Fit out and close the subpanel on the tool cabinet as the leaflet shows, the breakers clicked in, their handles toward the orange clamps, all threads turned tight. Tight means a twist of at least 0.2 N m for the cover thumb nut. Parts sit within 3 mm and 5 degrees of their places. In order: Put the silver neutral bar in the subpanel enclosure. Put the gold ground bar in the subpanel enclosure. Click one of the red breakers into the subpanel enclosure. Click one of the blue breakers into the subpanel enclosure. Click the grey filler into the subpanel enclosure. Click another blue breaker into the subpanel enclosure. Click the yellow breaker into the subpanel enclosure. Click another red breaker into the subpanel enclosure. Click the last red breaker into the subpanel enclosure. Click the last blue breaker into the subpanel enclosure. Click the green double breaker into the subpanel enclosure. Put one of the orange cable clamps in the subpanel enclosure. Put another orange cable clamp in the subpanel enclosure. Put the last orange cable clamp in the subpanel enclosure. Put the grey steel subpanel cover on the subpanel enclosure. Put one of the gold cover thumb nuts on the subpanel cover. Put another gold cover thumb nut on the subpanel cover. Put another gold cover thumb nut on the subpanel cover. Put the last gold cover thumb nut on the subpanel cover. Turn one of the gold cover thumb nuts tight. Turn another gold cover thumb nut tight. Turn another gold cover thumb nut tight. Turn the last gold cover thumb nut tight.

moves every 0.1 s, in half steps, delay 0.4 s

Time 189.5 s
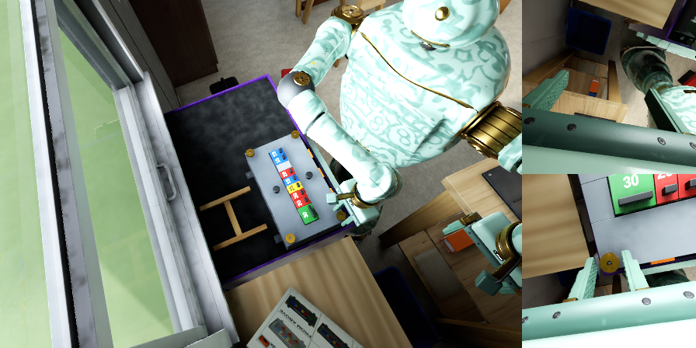C565 R541706307476597490461500592036e511643369 L591654270500600500456500590110e656631273

R498432507502488499500 L494502502500496500500
R490440529502454496500 L471514509500472500500
R480468551503418495507 L442530517499446498460
R471492563503400495500 L415544523499428498460
R472500567506396495500 L404550525498418501460
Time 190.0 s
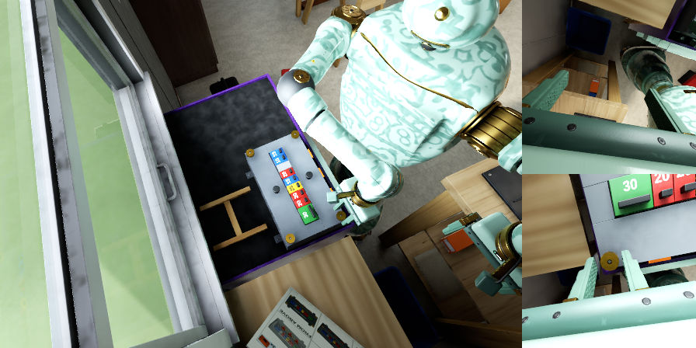C565 R541702307476597490459500591036e510641369 L591655270500600500456500590110e656631273

R476504569507394496500 L404550525498412501463
R478504570507394499500 L405550526498412501500
R475504570508396501500 L404550528498412501500
R473504571508396501500 L402550526498412501500
R473504571508396501500 L403550523498412501500
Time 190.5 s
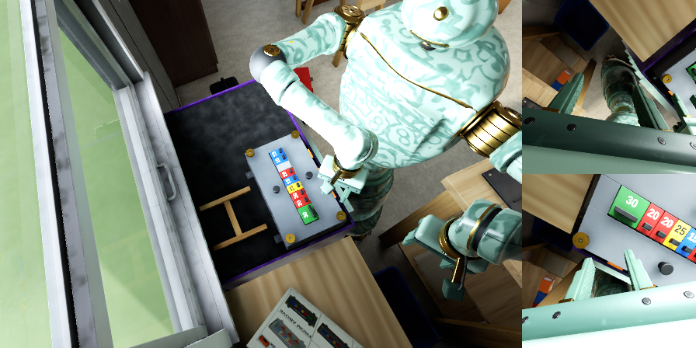C565 R535696321492598481406500535043e494636384 L572664275501600500414500551056e642633268

R473506571508394504500 L404552525498412501500
R473506571507394505500 L402550526498414501500
R472504573505396506500 L402550526498412501500
R469504572504396507500 L404550525498412501500
R468504571505396509500 L404550525496414501500
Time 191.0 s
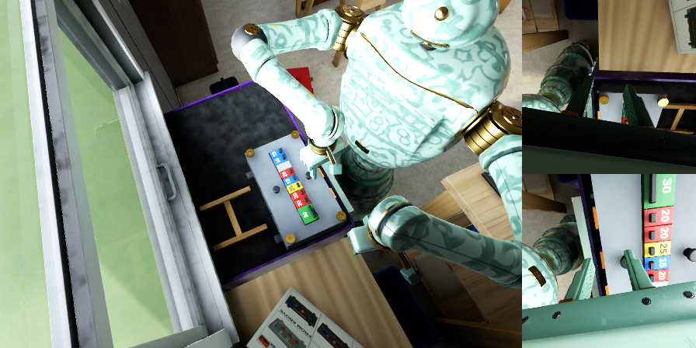C565 R528697340508599488418499443043e482635402 L546678281501600500404501472043e616640266

R468504571503396510500 L407548522496418501500
R468504571502396509500 L414544522498422501500
R470504567501400507500 L427536519498434501500
R473502561498408507500 L442528514498448501500
R476502553497420505500 L465516508497468503500
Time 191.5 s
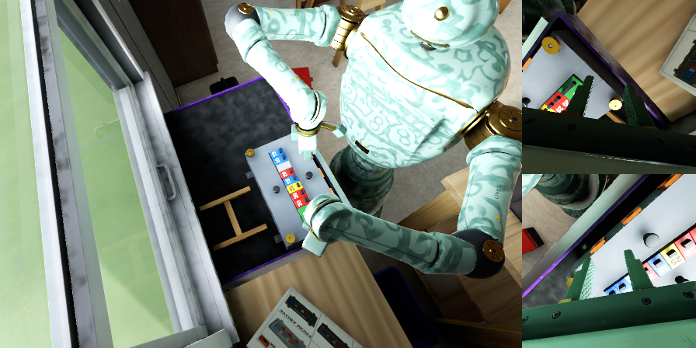C565 R520698358507600499501499400043e478632417 L520692288501600500453500412043e591651272

R480502542498436504500
R491500523500462503500
R498500507
hold
hold
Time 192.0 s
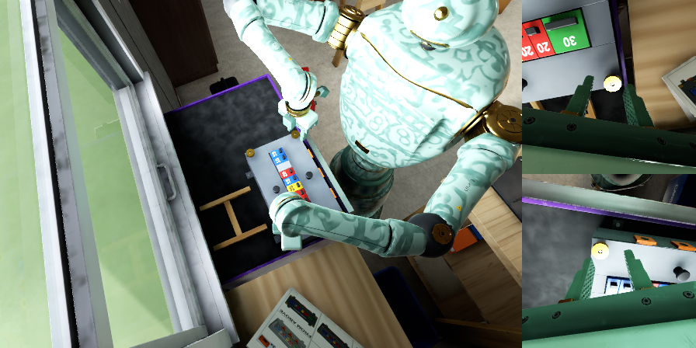C565 R513699374501600500575499433043e477629434 L505700292501600500498500400043e576657283

R501508502501488502500 L499510496500498500500
R503514503500476500500 L496522493500496500500
R503518503500470500500 L496532493
R501520502500472500500 L497532497500500500460
R501526502500482500500 L500520500500500500460
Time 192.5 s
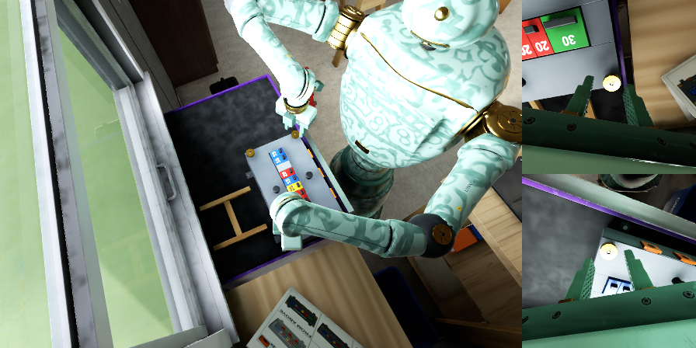C565 R512699376500600500582500443043e477629437 L505700291500600500498500400043e576657283

R503530500 L503506500500500500460
R503520500 L503502500500500500490
R501508502 L503502500500500500490
L503502500500500500490
R500498500500500500460
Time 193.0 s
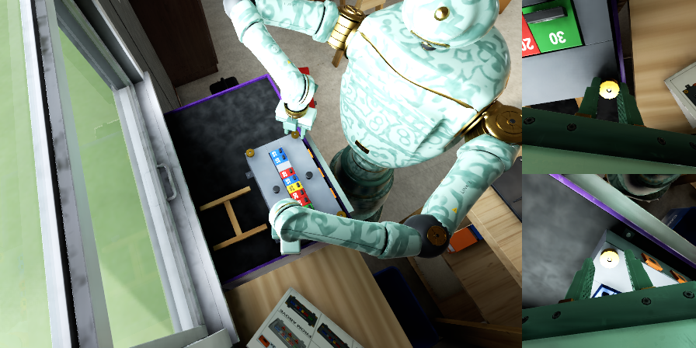C565 R512705376500600500592500461043e476631436 L504706290500600500500500400024e575661283

R502498499500500500460
R502498499500500500468
hold
hold
hold
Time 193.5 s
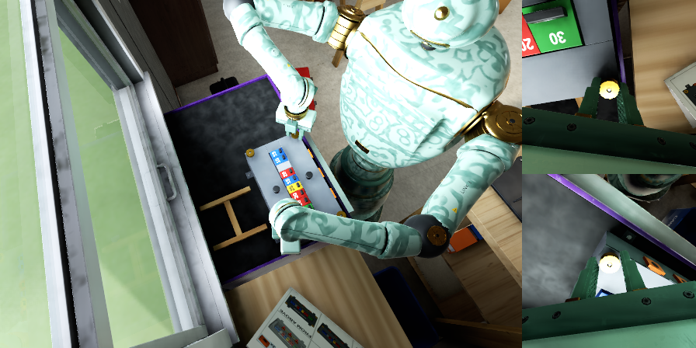C565 R513707376501600500592499462026e476633435 L504706290500600500499500400024e575661283

R500500500
R500502500500510500500 L503504500500508500500
R500502500500550500500 L503504500501550502500
R500502500500594500500 L503504500503594500500
R500502500500618500500 L503504500502616499500
R500502500500622500500 L503504500502622499500
R500502500500622500500 L502504499502622499500
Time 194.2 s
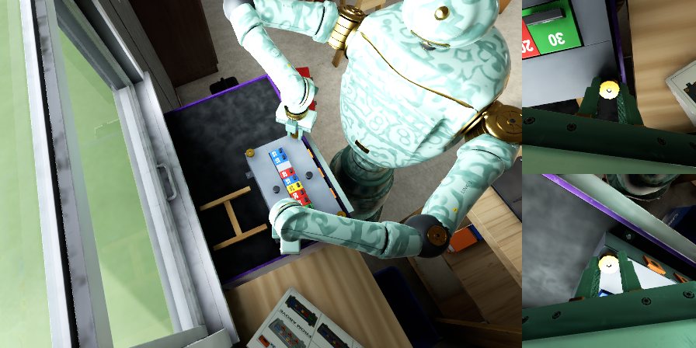C565 R513707376501600500589499455026e475633435 L504706290500600500493500400024e575661283

R500502500500624500500 L502504499502622499500
R500502500502624499500e497512500 L502504499502622499500
R500502500502622499500 L502504499503624500500
R500502500500622500500 L502504499503624500500
R500500500500622500500 L502504499500622500500
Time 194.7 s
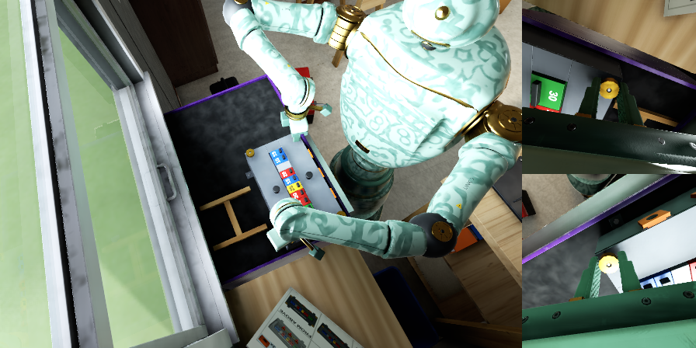C565 R513707376500600500504500400026e474638436 L504706290500600500409500458024e576656283

R500500500500622500500 L500504497500622500500
R500500500500622500500 L500504497503622500500
R500500500502622499500 L500504497503624500500
R500500500500622500500 L500504497501624502500
R500500500500620500500 L500504500501622502500e502496499
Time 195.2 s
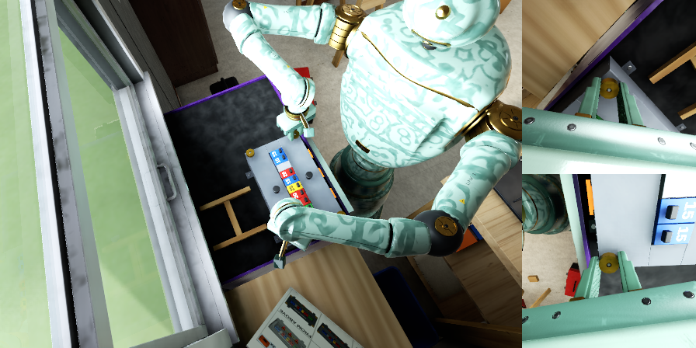C565 R513708376500600500411500454026e473642436 L504706290500600500423500563024e576651283

R500500500499620498500 L500504500501622502500
R500500500500622500500 L500504500503624500500
R500500500500622500500 L500504500503622500500
R500500500499622498500 L500504500503622500500
R500500500502620499500 L500504500503624500500
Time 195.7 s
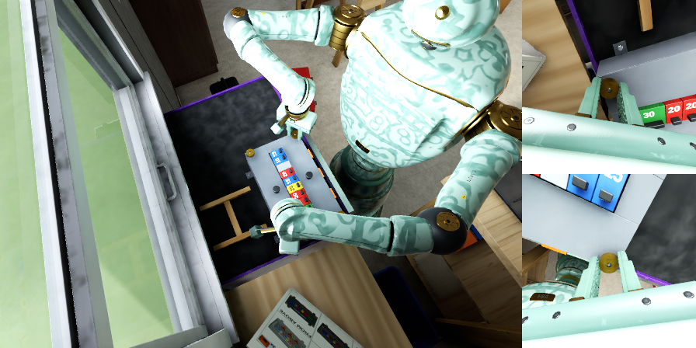C565 R513708376500600500420500560026e472649436 L505706290500600499524501597024e576648283

R500500500502620499500 L501504502502624499500
R500500500500622500500e500522500 L501504502502622499500
R500500500500622500500 L501504502502622499500
R500500500500614500500 L503504500502616499500
R500500500500570500500 L503504500502574499500
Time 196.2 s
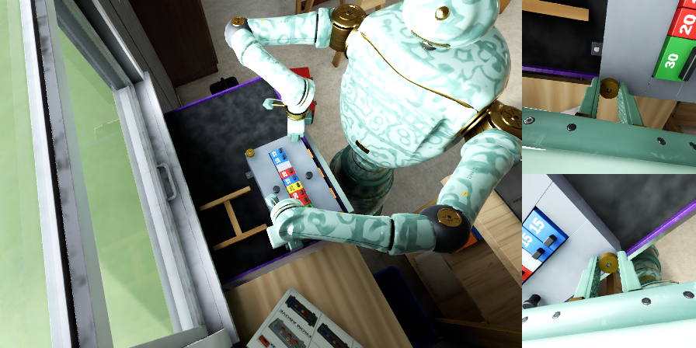C565 R513708376500600500519500598026e472656436 L504706290499600500598501520024e576645283

R500500500500526500500
hold
hold
R501500502500500500510 L503504500502500499512
hold
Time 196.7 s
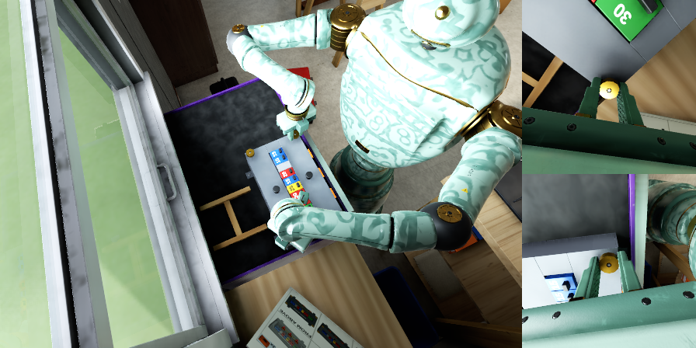C565 R512708376500600500588500548026e472662435 L504706290499600499578500438024e576643284

R500500500 L503502500
hold
R501500502500490500500 L501498502500492500500
R501500502500450500500 L501498502500452500500
R500498500500406500500 L500498500499406498500
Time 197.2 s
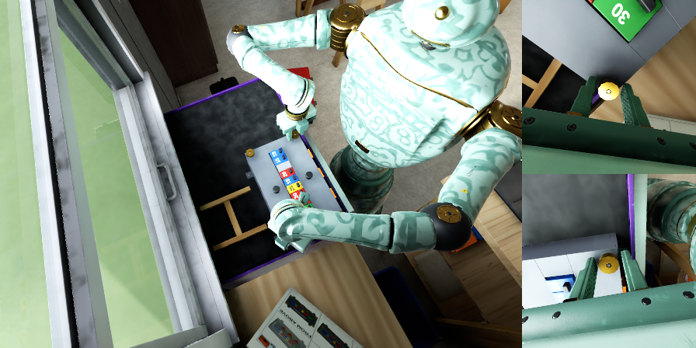C565 R512708376500600500588500547036e472662435 L504707290500600500578500437036e576643284

R500498500500382500500 L500500500499382498500e499514498
R501500502500380500500 L501500502498380501500
R501500502500380500500 L503498500498380501500
R503498500500378500500 L501498502499378498500
R500498500500378500500 L498500501499378498500
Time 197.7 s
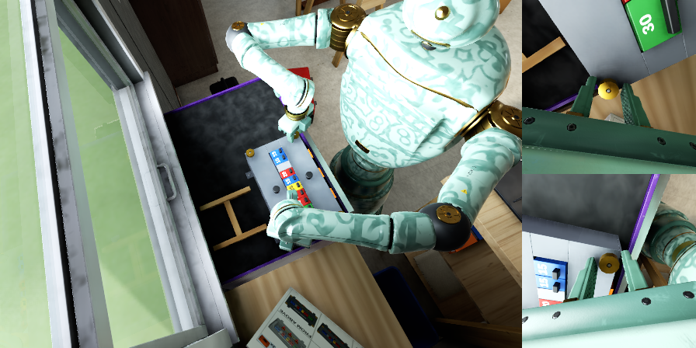C565 R512708376500600500566500575036e472660436 L504707290500600500595500468036e576643284

R500500500500380500500 L498500501497380500500
R500500500499380498500 L501498502497380500500
R501498502499378498500 L503498500498378501500
R501498502498380501500 L503500500498378501500
R500498500498380501500 L500500500499380498500e502518499
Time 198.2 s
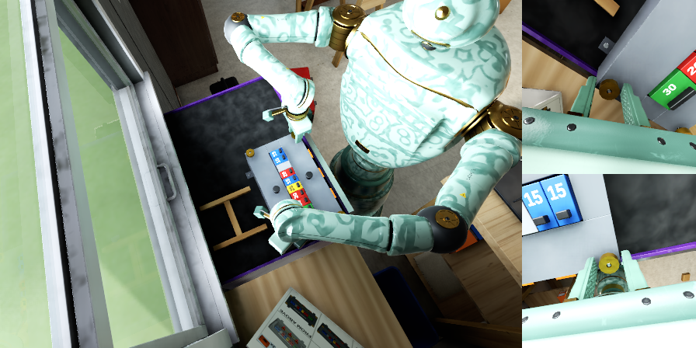C565 R512708376500600501450499587036e472652436 L504707290500600500561500579036e576646283

R500498500500380500500 L500500500499380498500
R500500500500378500500 L501500502497380500500
R503500500500378500500e503472497 L501498502497380500500
R503498500500378500500 L501498502500378500500
R500498500500380500500 L500500500500378500500
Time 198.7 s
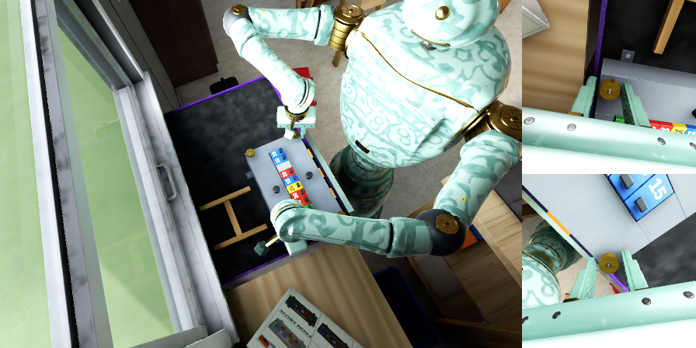C565 R512708376500600500400500493036e473646436 L504707290500600500455500589036e576649283

R500498500500380500500 L500500500499378498500
R500498500500380500500 L500500500499380498500
R501500502500378500500 L501498502497380500500
R500500500500378500500 L501498502497378500500e498524501
R501498502500378500500 L501500502499378498500
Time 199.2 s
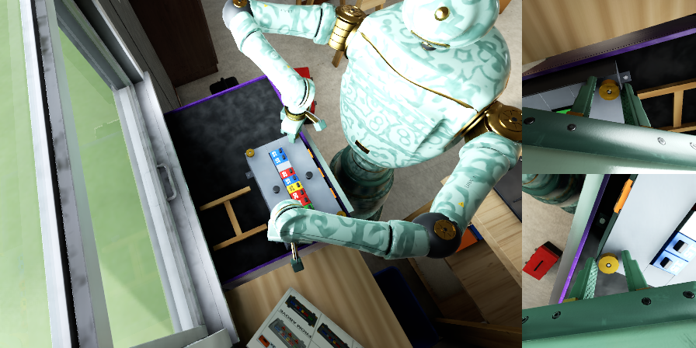C565 R513708376500600500453500412036e474640436 L504707290500600500400500510036e576653282

R500498500500380500500 L500500500500380500500
R501500502500388500464 L500500500500388500464
R502498499500430500500 L501500502500430500500
R500500500500474500500 L500500500499474498500
hold
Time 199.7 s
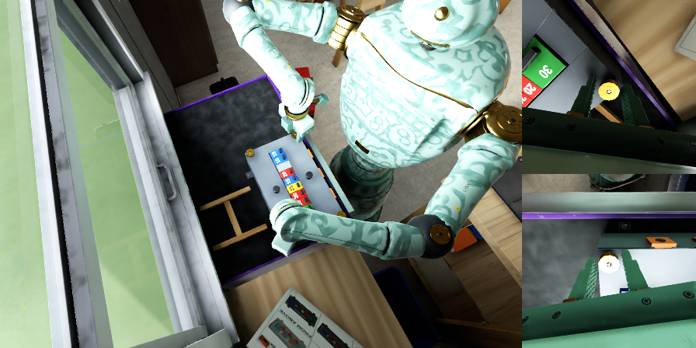C565 R512708376500600500568500427036e475635436 L504707290500600500458500409036e576659283

R500500500500508500500 L500500500500508500500
R500500500500550500500e500500500 L500500500501550502500
R500500500500596500500 L500500500501596502500
R500500500500616500500 L500500500501618502500
R500498500500620500500 L500500500500620500500
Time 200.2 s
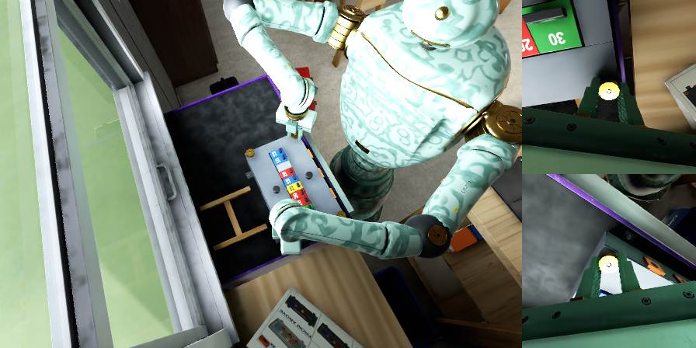C565 R513708376500600500592500461024e475633435 L504707290500600500499500400026e576661283

R500498500500622500500 L502500499500620500500
R500498500500622500500 L502500499500622500500
R500498500500620500500 L502500499500620500500
R500498500500620500500 L502500499503620500500
R500498500500622500500 L502500499503622500500
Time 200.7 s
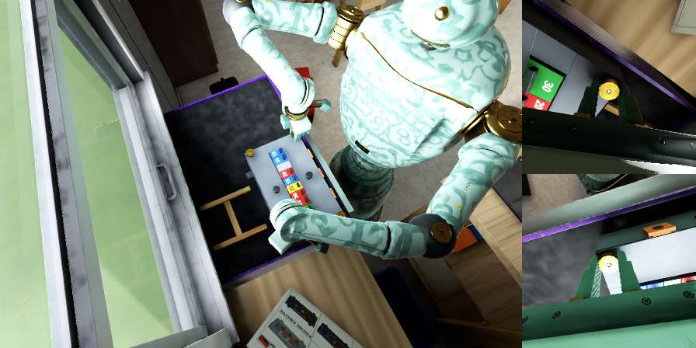C565 R512708376500600500537500407024e475636435 L504707290500600500428500431026e576657282

R500498500500622500500 L502500499500622500500
R500498500500622500500 L502500499500622500500
R500498500500620500500 L502500499501620502500e500494500
R500498500500622500500 L502500499501620502500
R500498500500622500500 L502500499501620502500
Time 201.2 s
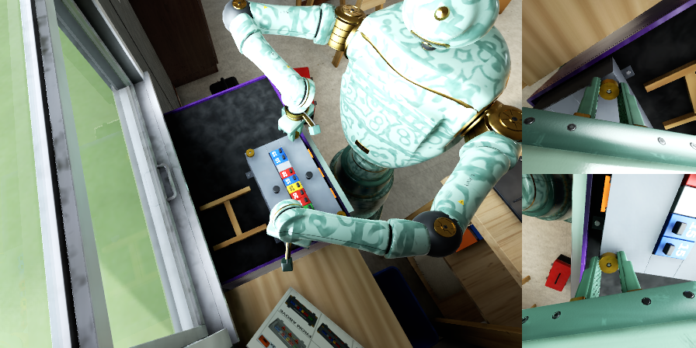C565 R512708376500600500432500427024e473641436 L504707290500600501406500535026e576652282

R500498500500622500500 L502498499503622500500
R500498500500622500500e497520503 L502498499503622500500
R500498500500622500500 L502498499501622502500
R500498500500620500500 L502498499500620500500
R500498500500620500500 L502498499502620499500
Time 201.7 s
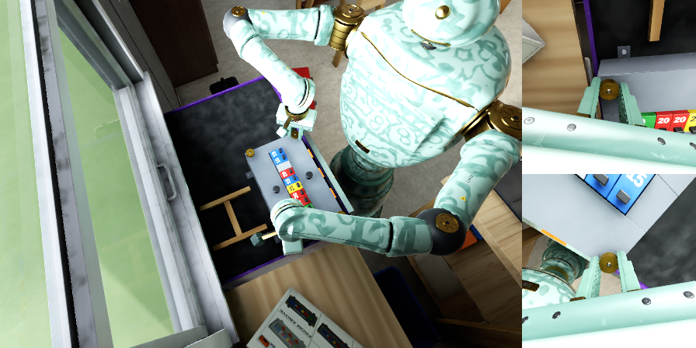C565 R513708376500600500409500540024e473648436 L504707290500600500502500600026e576649283

R500498500500622500500 L502498499502622499500
R500498500500622500500 L502498499500622500500
R500498500500620500500 L502498499500620500500
R500498500500622500500e500522500 L502498499502622499500
R500498500500614500500 L502498499503614500500
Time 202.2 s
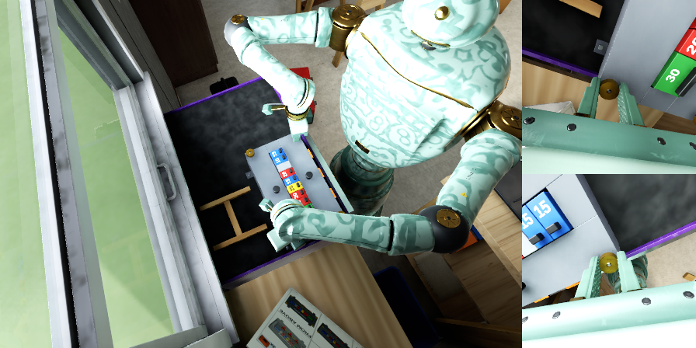C565 R513708376500600500497500600024e472654436 L504707290500600500591500542026e576646283

R500498500500572500500 L502498499500572500500
L502498499500526500500
hold
hold
R500498503500500500512 L502498499500498500510
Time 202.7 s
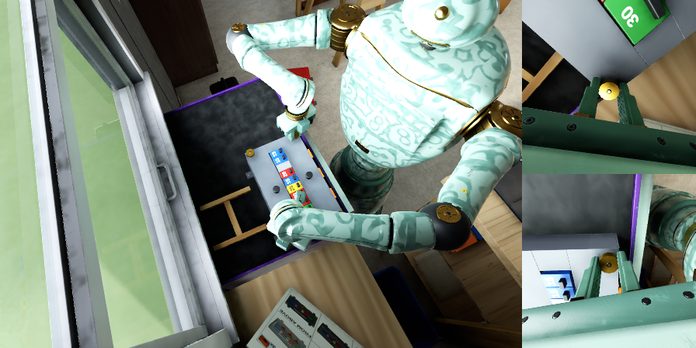C565 R513708376500600500586500552024e472661435 L504707290500600500581500441026e576643284

hold
R501498502
hold
R503500500500490500500 L501498502500492500500
R500500500500450500500 L501500502499450498500
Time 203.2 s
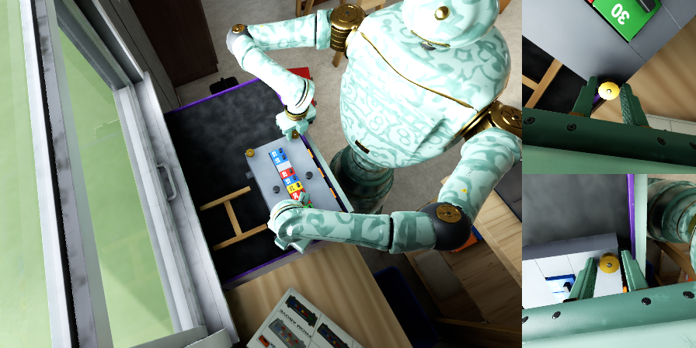C565 R512708376500600500588500547036e472662435 L504707290500600500578500437036e576643284

R500500500500404500500 L501500502497406500500
R500498500500382500500 L501498502497384500500
R503498500500380500500 L501498502498380501500e505514493
R503498500500380500500 L500500500498378501500
R500498500500380500500 L500500500500378500500
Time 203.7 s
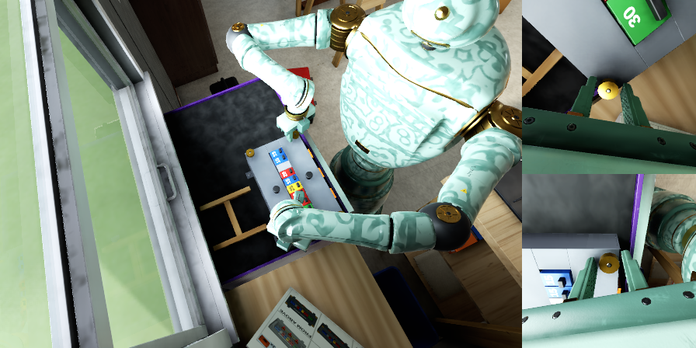C565 R512708376500600500574500568036e472661436 L504707290500600500591500458036e576643284

R500498500499378498500 L501498502499380498500
R501500502497378500500 L501498502499380498500
R501500502498380501500 L501498502497380500500
R501498502500380500500 L500498500497378500500
R500498500500378500500 L500500500498378501500
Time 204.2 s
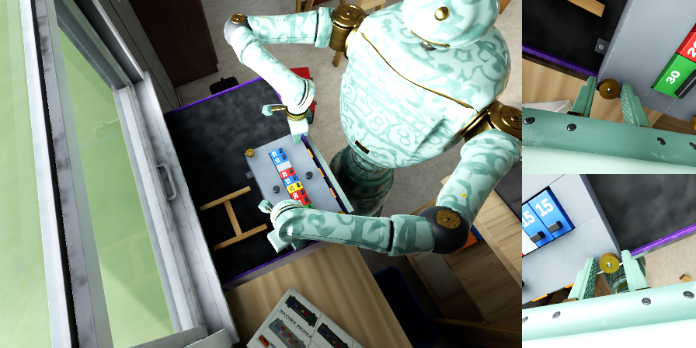C565 R512708376500600501471499596036e472653436 L504707290500600500577500564036e576646283

R500498500500378500500e503472500 L501500502498378501500
R500498500500380500500 L501500502499380498500
R500498500500380500500 L501498502499380498500e502520499
R501500502500378500500 L500500500499378498500
R501500502500378500500 L500500500497378500500
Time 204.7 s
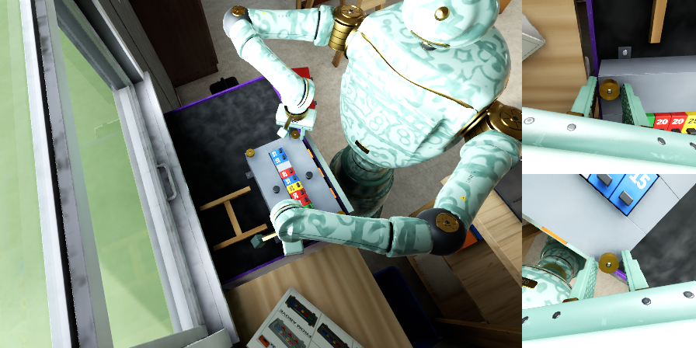C565 R512708376500600500401500515036e473647436 L504707290500600500476500597036e576648283

R503498500499380498500 L501498502497380500500
R502498499499380498500 L501498502499380498500
R500500500500380500500 L501500502500380500500
R500500500498378501500e507474496 L500500500498378501500
R501498502498378501500 L502498499497378500500
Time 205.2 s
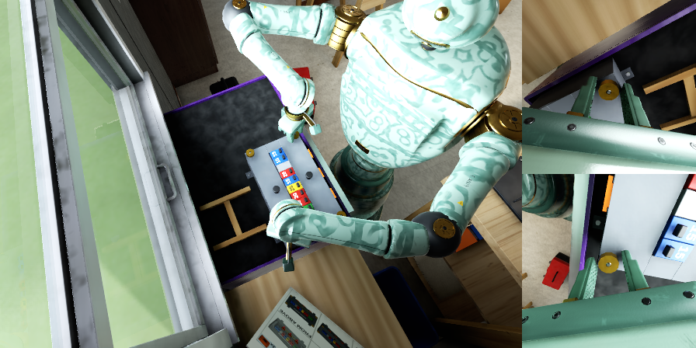C565 R512708376500600500443500418036e473641436 L504707290500600500402500521036e576653282

R501498502500380500500 L501498502499378498500
R500498500501380502500 L501498502499380498500
R500498500500386500464 L500500500500388500464
R501500502500428500500 L500500500500428500500
R500500500500474500500
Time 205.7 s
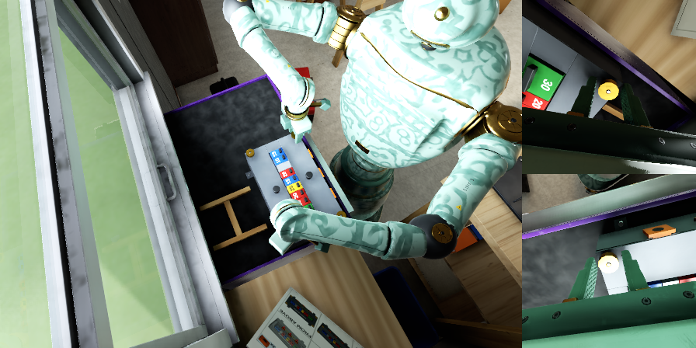C565 R513708376500600500550500413036e475635436 L504707290500600500439499421036e576657282

hold
R500500500500510500500 L500500500500508500500
R500500500500550500500 L500500500500550500500
R500500500500594500500 L500500500500596500500
R500498500500616500500 L502500499501618502500e500488497
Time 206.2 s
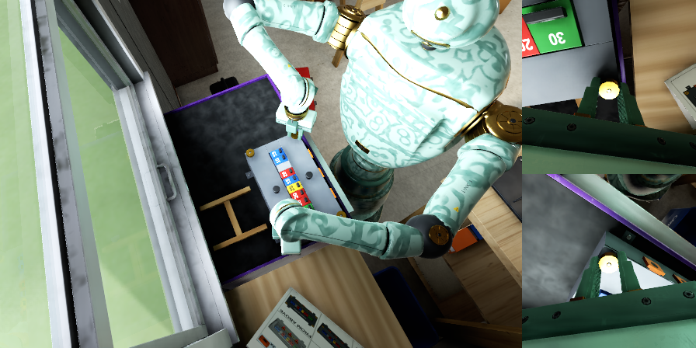C565 R513708376500600500592500462024e476633435 L504707290500600500500500400026e576660283

R500498500500622500500 L502500499501620502500
R500498500500622500500 L502500499500620500500
R500498500500620500500 L502500499500620500500
R500498500502620499500 L502500499502620499500
R500498500502622499500e497514500 L502500499502622499500
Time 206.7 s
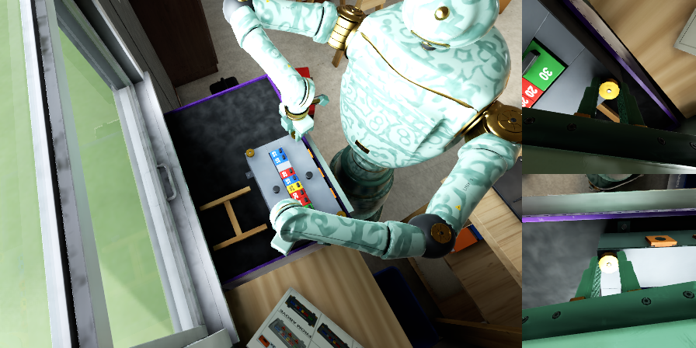C565 R513708376500600500547500412024e475635435 L504707290500600500436500423026e576658282

R500498500500622500500 L502500499500622500500
R500498500500622500500 L502500499501620502500
R500498500500620500500 L502500499501620502500
R500498500500620500500 L502500499500620500500
R500498500500622500500 L502500499500622500500
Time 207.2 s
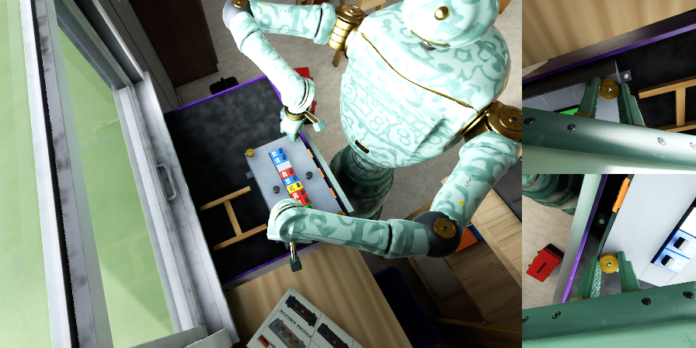C565 R513708376500600500440500420024e474640436 L504707290500600500403500525026e576653282

R500498500500622500500 L502500499502622499500
R500498500500622500500 L502500499503622500500
R500498500500620500500 L502500499501620502500
R500498500500620500500 L502500499501620502500
R500498500500622500500e498518501 L502500499502620499500e500494503
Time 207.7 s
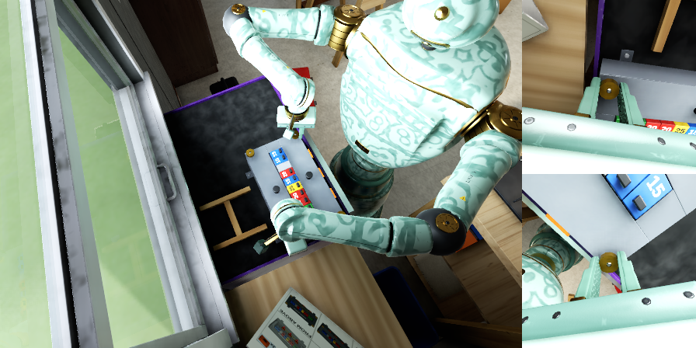C565 R513708376500600500400500508024e473646436 L504707290500600500469500595026e576649283

R500498500500622500500 L502500499502622499500
R500498500500622500500 L502500499502622499500
R500498500500620500500 L502500499502620499500
R500498500499620498500 L502500499503620500500
R500498500499622498500 L502500499503622500500
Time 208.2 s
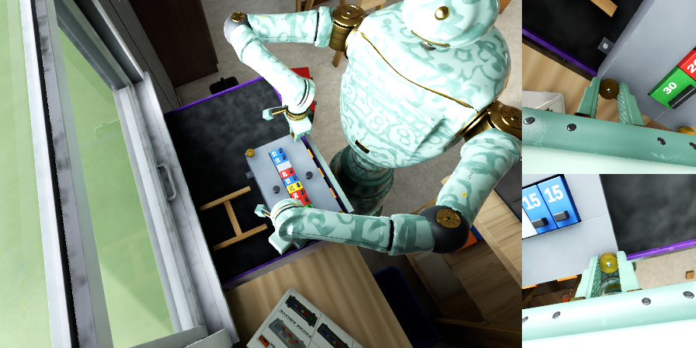C565 R513708376500600500475500597024e472652436 L504707290500600500579500561026e576646283

R500498500500612500500 L502500499500612500500
R500498500500570500500 L502500499500570500500
R501498502500526500500 L503500500500526500500
hold
hold
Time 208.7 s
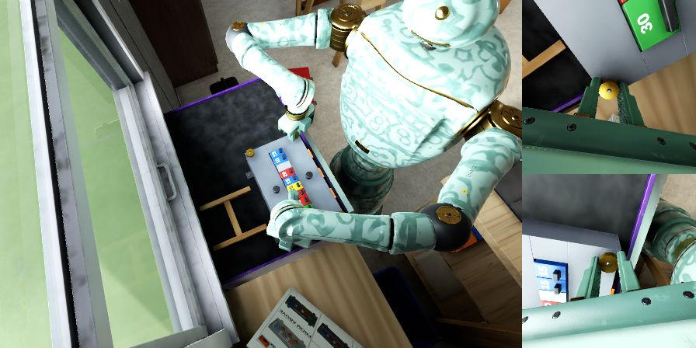C565 R513708376500600500576500565024e472660436 L504707290500600501589501455026e576644284

R501498502500500500512 L503500500499500498510
hold
hold
L500498500
R500500500500490500500 L500498500500490500500
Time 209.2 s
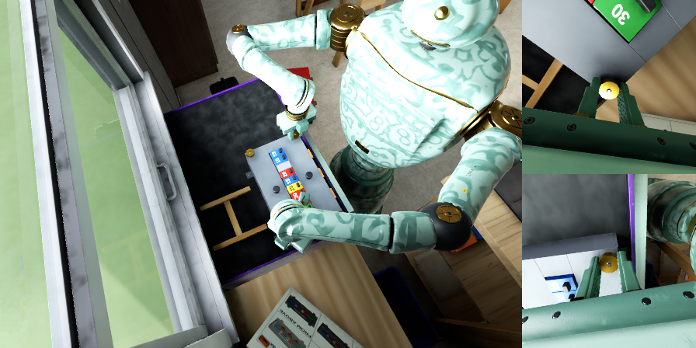C565 R513708376500600500588500547026e472662435 L504707290500600500578500437025e576643284

R500500500500450500500 L501498502500450500500
R500498500500406500500 L501498502498406501500
R501498502500382500500 L500498500498384501500
R501498502500378500500 L500500500500378500500e503516495
R500500500500380500500 L500500500499378498500
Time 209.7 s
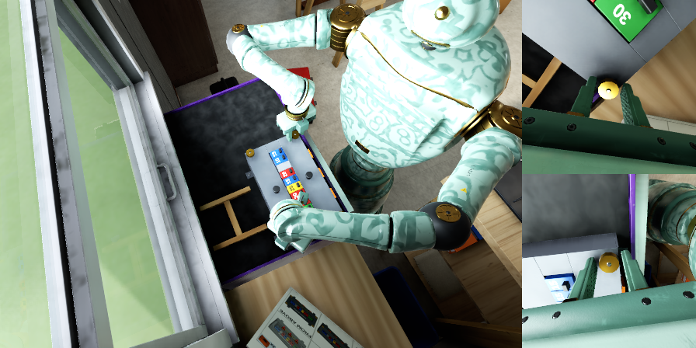C565 R512708376500600500584500553036e472662436 L504707290500600500582500443035e576643284

R500500500500380500500 L501498502497380500500
R501498502500378500500 L501498502497380500500
R501498502498378501500e503470500 L501498502498378501500
R502498499498380501500 L501500502500378500500
R502498499500380500500 L500500500499380498500
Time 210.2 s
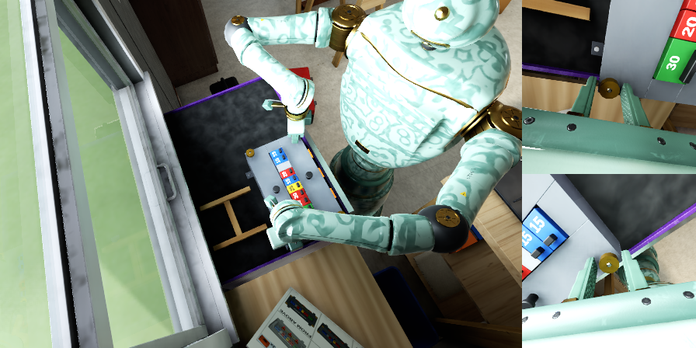C565 R512708376500600500494500600036e472655436 L504707290500600500590500544035e576645284

R500498500500378500500 L500500500499378498500
R500500503500380500500 L501498502497380500500
R501500502500380500500 L501498502497380500500
R503498500500380500500 L501498502497380500500e499520498
R500498500500378500500 L500500500499378498500
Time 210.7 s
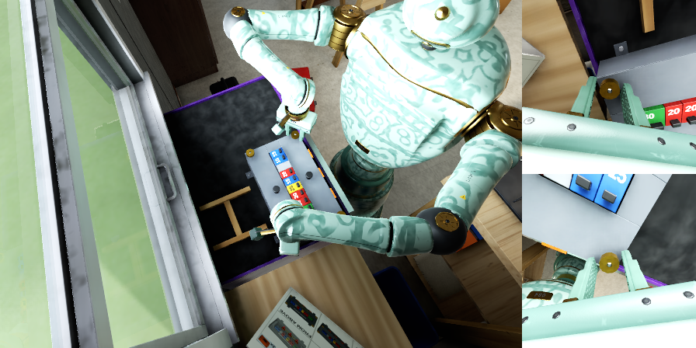C565 R513708376500600500412500547036e472648436 L504707290500600500510500600035e576648283

R500498500500378500500 L500500500500378500500
R500498500500378500500e506474498 L501500502497380500500
R501500502500380500500 L503498500497380500500
R501500502500380500500 L501498502497378500500
R501498502500380500500 L500500500499378498500
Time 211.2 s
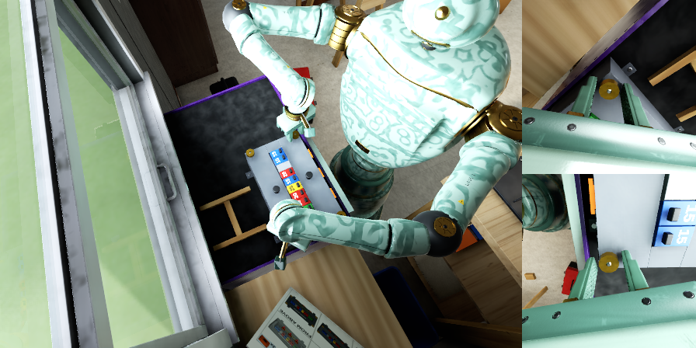C565 R512708376500600500426500432036e473642436 L504707290500600500409500542035e576652283

R500498500500378500500 L500500500500380500500
R500500500500378500500 L501500502500380500500
R502498499500378500500 L501498502499378498500
R501498502500388500464 L500500500499386498465
R501500502500428500500 L500498500497428500500
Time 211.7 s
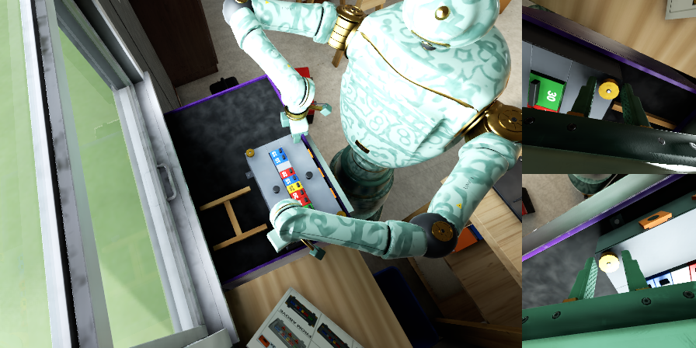C565 R512708376500600500518500402036e474636436 L504707290500600500416500445035e576656282

hold
hold
R500500500501510502500 L500500500500508500500
R501500502501550502500 L500500500500550500500
R500500500500594500500e497508503 L500500500501596502500
